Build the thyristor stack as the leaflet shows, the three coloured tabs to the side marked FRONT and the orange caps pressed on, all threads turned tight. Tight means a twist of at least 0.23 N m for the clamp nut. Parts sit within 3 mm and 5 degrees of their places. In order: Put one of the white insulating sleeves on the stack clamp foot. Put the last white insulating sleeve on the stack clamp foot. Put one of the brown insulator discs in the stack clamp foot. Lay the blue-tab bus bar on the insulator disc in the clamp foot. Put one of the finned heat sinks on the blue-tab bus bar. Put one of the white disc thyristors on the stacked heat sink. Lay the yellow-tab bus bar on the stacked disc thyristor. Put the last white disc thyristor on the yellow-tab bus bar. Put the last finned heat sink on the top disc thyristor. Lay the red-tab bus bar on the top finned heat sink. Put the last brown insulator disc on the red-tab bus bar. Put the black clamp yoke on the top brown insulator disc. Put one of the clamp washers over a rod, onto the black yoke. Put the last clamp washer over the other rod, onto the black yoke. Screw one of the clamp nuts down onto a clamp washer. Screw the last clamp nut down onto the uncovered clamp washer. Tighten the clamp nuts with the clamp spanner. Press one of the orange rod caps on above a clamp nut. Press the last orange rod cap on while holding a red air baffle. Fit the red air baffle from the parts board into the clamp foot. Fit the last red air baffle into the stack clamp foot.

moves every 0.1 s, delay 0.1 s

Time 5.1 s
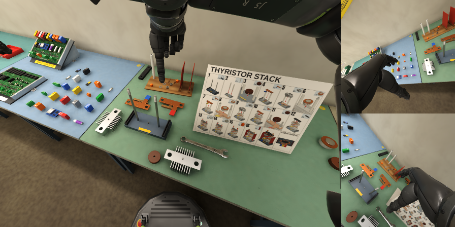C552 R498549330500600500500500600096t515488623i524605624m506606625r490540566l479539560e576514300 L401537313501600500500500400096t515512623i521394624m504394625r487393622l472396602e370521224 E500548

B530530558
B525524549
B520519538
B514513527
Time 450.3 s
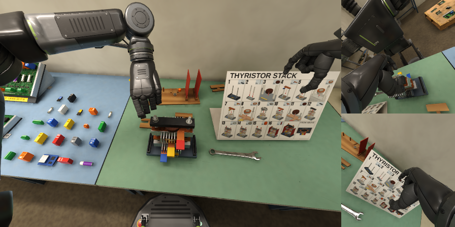C552 R591561331501600500497500600042t516509618i515588622m507543574r490541566l479539559e637542250 L479574312501600492480508598017t517475606i517431608m506456574r490460566l479461560e413525300 E500548

R451508534501497498500t501510488i501489485 L459491504501479501500
R451508534501497498500t501512494i501490491 L459490504501480501500
R451507533501497498500t501510498i501490497 L459491504501480501500e463500473
R451508533501497499500t500505499i500495499 L459491504501480501500e466499472
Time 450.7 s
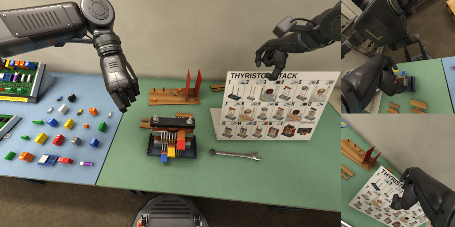C552 R573564345504600501493500600021t517522607i516574608m507543574r490541566l479539559e629539269 L464571314502600494454506589017t517475606i517431608m506456574r490460566l479461560e398525290 E500548

R451507533501497499500t500500499i501495500 L459491503501479501500e467500470
R450507534500497499500t500499500i501496500 L458491504501479501500e470502471
R451507534501497498500 L458491504501479501500e473504472
R451507534501496498500t500503500i500498500 L459490504501480501500e475504471
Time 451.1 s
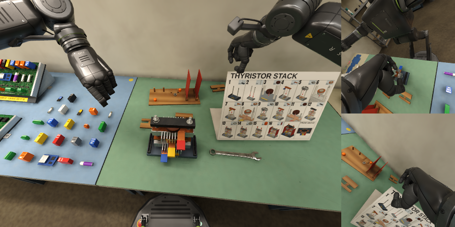C552 R555567358506600501489500599017t517523607i518568608m507543574r490541566l479539559e616538286 L448568316502600496432504573017t517475606i517431608m506456574r490460566l479461560e386525279 E500548

R452508534501496498500t500501500i500499500 L460491504500480501500e478504472
R451508534t500504499i500496499m500500498r500500499l500500499 L460490504501480501500
R452508534501497499500t500500499i500499500m499500500r500499500l500500501 L460491504501479501500
R453508534501497499500t500503499i500497499m500500499r500500499l501500500 L460491504501479501500
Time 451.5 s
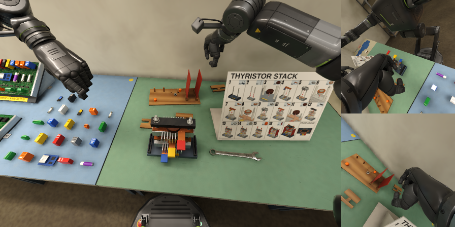C552 R537571371508600501484500599013t517526606i518565607m506543573r490541565l478539559e599537299 L433565318502600497415503552017t517475606i517431608m506456574r490460566l479461560e379527268 E500548

R453510534501496498500t501501500i500502500m500500501r500500501 L460491504501479501500
R454515532501497498500 L461491504501480501500
R459524529501497499500t500500501 L461490504501480501500e490503479
R465535526501497499500 L461490504501480502500
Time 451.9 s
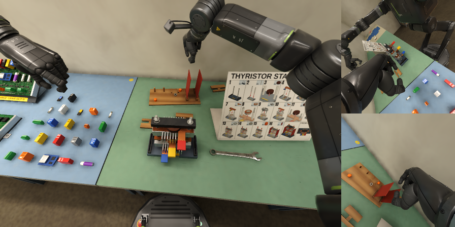C552 R521575383510599501480501598012t518527606i518566607m506543574r490540566l479539559e583538306 L419562320502600499405502530017t517475606i517431608m506456574r490460566l479461560e375530261 E500548

R474545520501497499500 L464490504501481502500
R483553513 L469492503500483501500
R492556507501498500500 L477494502500487501500
R498559502 L484495501501491501500
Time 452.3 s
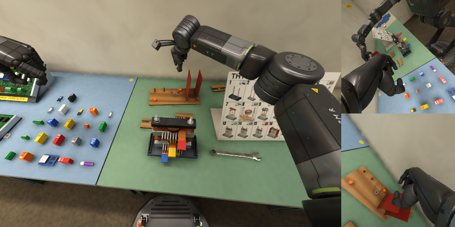C552 R511593390511599502477501597013t517527607i518567607m506543574r490540566l479539559e569546309 L406559321501600499400501506017t517475606i517431608m506456574r490460566l479461560e372531255 E500548

R501558500501499500500 L491496501501495501500
R502557499501499499500
R501549499
R501539498
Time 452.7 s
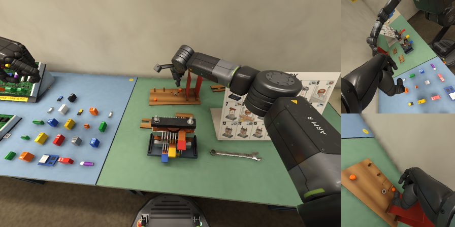C552 R511618390512599503475500597013t517527607i518567607m506543574r490540566l479539559e566559309 L402559322500600500400500500017t517475606i517431608m506456574r490460566l479461560e371532253 E500548

R501527499
R501518499
R501511499
R501504499500499500500
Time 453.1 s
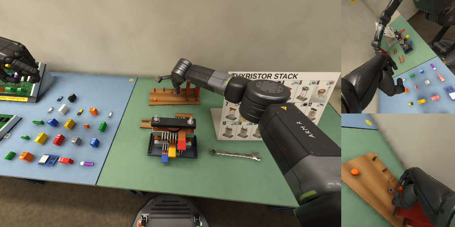C552 R511626390512599503475500597013t517527607i518567607m506543574r490540566l479539559e565563308 L402559322500600500400500500017t517475606i517431608m506456574r490460566l479461560e371532253 E500548

hold
hold
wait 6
L503498498
hold
